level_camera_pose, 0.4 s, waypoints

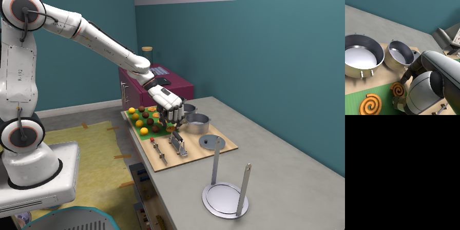R -6 473 841, 1 100 0, 93 -1 -37, 24, tips 21 35 177, 21 97 178, 9 62 100, -14 57 92, -30 56 83. Base. Camera 508, 0 45 89, 100 0 0
R499618460501600500593499463024t500500500i500500500m500500500r500500500l500500500 B500500500

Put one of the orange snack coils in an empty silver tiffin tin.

R498616460501600501593499463022t500501500m500500504r500500502l500500501
